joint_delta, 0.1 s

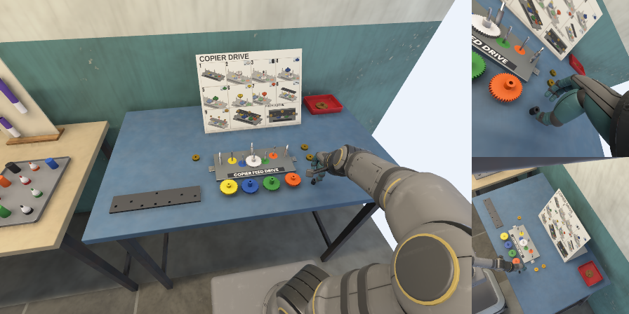R joints -26 -16 -57 133 -7 17 -14, 393 -177 52, 4 -3 -100, 96 -26 5, 33, tips 13 17 104, 20 62 105, 5 62 105. Torso joints 441. Base. Head -9 47. Camera 18 145 574, 68 -11 -73, -16 -99 0

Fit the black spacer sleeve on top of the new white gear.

R488505482505507489488501t500500501i500500500m500500500 B500500500
